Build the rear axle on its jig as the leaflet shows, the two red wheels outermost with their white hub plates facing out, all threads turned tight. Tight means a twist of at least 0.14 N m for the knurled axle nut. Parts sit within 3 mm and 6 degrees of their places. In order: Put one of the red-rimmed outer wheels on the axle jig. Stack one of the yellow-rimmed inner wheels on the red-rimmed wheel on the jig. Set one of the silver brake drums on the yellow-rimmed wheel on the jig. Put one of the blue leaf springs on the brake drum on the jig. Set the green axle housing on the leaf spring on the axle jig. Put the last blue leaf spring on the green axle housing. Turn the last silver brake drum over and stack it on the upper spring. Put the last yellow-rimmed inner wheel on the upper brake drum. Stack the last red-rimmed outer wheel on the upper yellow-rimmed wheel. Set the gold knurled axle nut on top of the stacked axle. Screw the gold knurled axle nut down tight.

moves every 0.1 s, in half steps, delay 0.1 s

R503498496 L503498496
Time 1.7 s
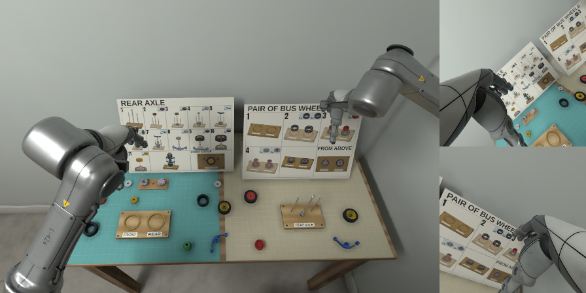C553 R577643379500600500516500599104t509490633i525612635m507613635r489613631e653616326 L445631337500600500484500401104t509510633i525388635m507387635r489387631e413641255

B496503494
B486509480
B474518462
L498496490 B465526448
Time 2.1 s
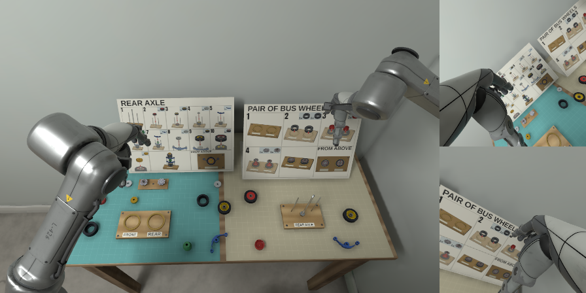C553 R581644376500600499520501598104t509490633i525612635m507613635r489613631e653616322 L447632339500600499480499402104t509510633i525388635m507387635r489387631e411642257

B461530441
R498498498 B462529442
B468524451
B479516467
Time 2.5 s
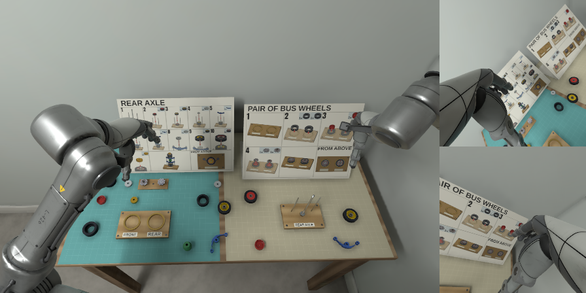C553 R588643357500600500536500593104t509490633i525612635m507613635r489613631e652616294 L450631342500600500464500407104t509510633i525388635m507387635r489387631e404642268

B491506485
hold
hold
hold
